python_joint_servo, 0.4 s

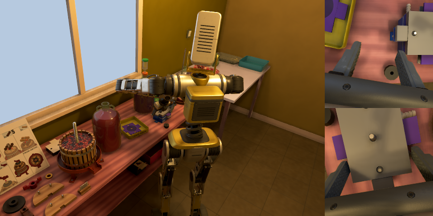R joints 57 -8 -63 38 -107 83 -96, 459 77 72, -31 32 -90, 72 69 0, 101. L joints 65 41 -105 134 35 -99 -50, 317 167 127, 37 23 -90, 53 -84 0, 58. Torso joints 476. Base. Camera -1042 416 999, 84 -18 -52, -16 -98 7
right.servo_j([0.997, -0.138, -1.106, 0.655, -1.871, 1.452, -1.679])
right.gripper.move(0.101)
left.servo_j([1.140, 0.713, -1.826, 2.336, 0.615, -1.727, -0.870])
left.gripper.move(0.058)
torso.move(0.476)
base.move(0.000, 0.000, 0.000)

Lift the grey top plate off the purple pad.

right.servo_j([1.004, -0.126, -1.106, 0.694, -1.866, 1.472, -1.660])
